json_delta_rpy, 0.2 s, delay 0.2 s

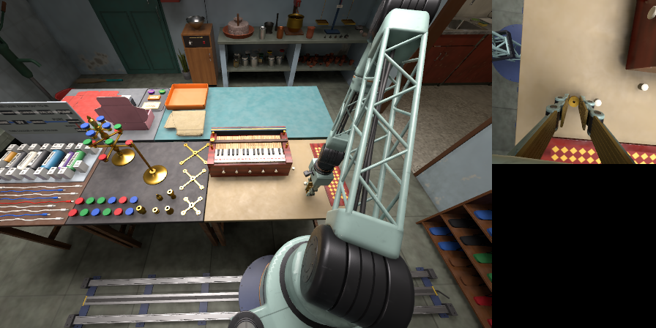R 430 -313 34, 0 0 -100, 96 -28 0, 26. Base. Camera 50 189 1000, 56 -17 -81, -28 -96 0

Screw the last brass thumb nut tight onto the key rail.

{"arm": {"position": {"x": 6.2, "y": 0.4, "z": 33.6}, "rotation": {"roll": 0.1, "pitch": 0.2, "yaw": 0.2}, "grip": 0.09}}
